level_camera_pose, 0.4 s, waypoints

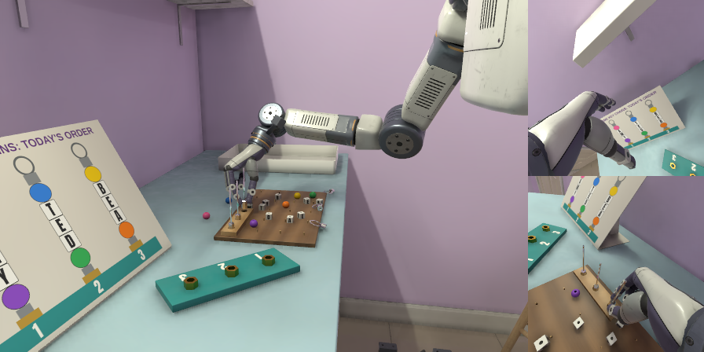R -56 313 953, 9 94 -33, -97 0 -26, 0, tips 15 35 124, 17 57 125, 6 44 72, -10 40 63, -21 39 57. L -216 -131 643, 0 100 0, 98 0 -21, 96, tips 15 12 123, 21 -106 124, 4 -106 125, -13 -107 122, -28 -104 102. Camera 364, 0 26 97, 100 2 0
R486578488509594467403500474000t500500500i500500500m500500500r500500500l500500500 L446467411500600500598500479096t500500500i500500500m500500500r500500500l500500500

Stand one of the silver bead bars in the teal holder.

R487559482509594467403500474000t501507498i501493498m500500495r500500497l500502496
